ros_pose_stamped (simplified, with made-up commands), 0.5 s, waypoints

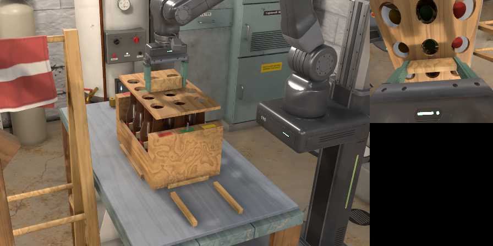R 556 -46 254, 0 0 -100, 100 -1 0, 100. Base. Camera 1050 1099 741, -39 -81 -44, -90 43 3
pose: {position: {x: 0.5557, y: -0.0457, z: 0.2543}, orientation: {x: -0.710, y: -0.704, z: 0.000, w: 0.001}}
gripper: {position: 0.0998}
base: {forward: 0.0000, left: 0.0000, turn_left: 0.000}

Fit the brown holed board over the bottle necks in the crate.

pose: {position: {x: 0.5560, y: -0.0452, z: 0.2361}, orientation: {x: -0.710, y: -0.704, z: 0.000, w: 0.001}}
gripper: {position: 0.0896}
